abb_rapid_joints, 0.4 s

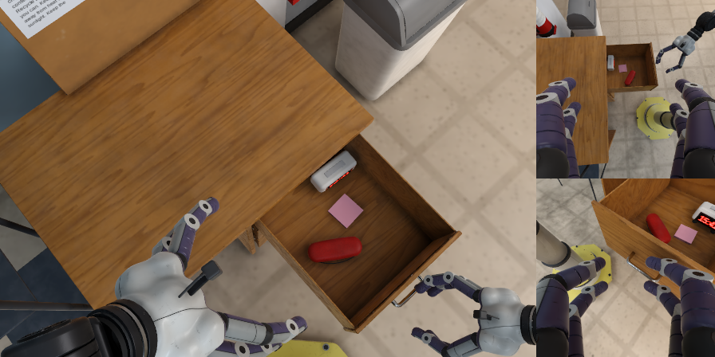R joints 13 80 -53 133 -96 33 -135, 379 -291 145, 12 66 -74, 98 -18 0, 82, tips 29 -54 235, 29 54 234, -29 54 234, -29 -54 235. L joints -14 129 42 144 120 -38 109, 445 165 625, 34 -48 -81, -81 -58 1, 202, tips 29 117 235, 29 -117 234, -29 -117 234, -29 117 234. Torso joints 599. Camera 386 123 1396, 27 -1 -96, -2 -100 0
T_ROB_R: MoveAbsJ [13.2,80.2,-53.5,132.7,-95.8,33.4,-134.5], vmax, fine, tool0;
T_ROB_R: g_MoveTo 82.2;
T_ROB_R: Set_thumb [29.3,-53.7,234.7];
T_ROB_R: Set_index [29.5,54.1,234.4];
T_ROB_R: Set_middle [-29.5,54.4,234.4];
T_ROB_R: Set_ring [-29.5,-54.0,234.6];
T_ROB_L: MoveAbsJ [-13.6,128.9,42.3,143.9,120.2,-37.9,109.0], vmax, fine, tool0;
T_ROB_L: g_MoveTo 201.7;
T_ROB_L: Set_thumb [29.5,116.9,234.5];
T_ROB_L: Set_index [29.5,-116.9,234.5];
T_ROB_L: Set_middle [-29.5,-116.9,234.5];
T_ROB_L: Set_ring [-29.5,116.9,234.5];
Set_torso [599.1];

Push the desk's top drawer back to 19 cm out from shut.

T_ROB_R: MoveAbsJ [14.6,77.4,-52.9,132.0,-97.9,36.1,-131.8], vmax, fine, tool0;
T_ROB_R: g_MoveTo 82.4;
T_ROB_R: Set_thumb [29.3,-54.2,234.6];
T_ROB_R: Set_index [29.5,53.4,234.2];
T_ROB_R: Set_middle [-29.5,54.3,234.5];
T_ROB_R: Set_ring [-29.5,-54.7,234.2];
